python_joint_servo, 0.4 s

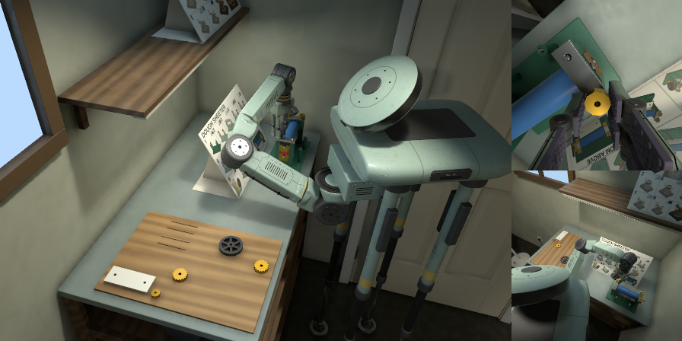R joints 16 112 60 104 59 111 109, 334 -385 173, 0 0 -100, 87 49 0, 24. Torso joints 586. Base. Camera 653 1026 1082, -13 -78 -61, -99 14 3
arm.servo_j([0.278, 1.949, 1.050, 1.824, 1.037, 1.933, 1.894])
arm.gripper.move(0.024)
torso.move(0.586)
base.move(0.000, 0.000, 0.000)

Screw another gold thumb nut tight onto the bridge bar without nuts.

arm.servo_j([0.304, 1.911, 1.022, 1.819, 1.063, 1.978, 2.755])
arm.gripper.move(0.018)
torso.move(0.584)
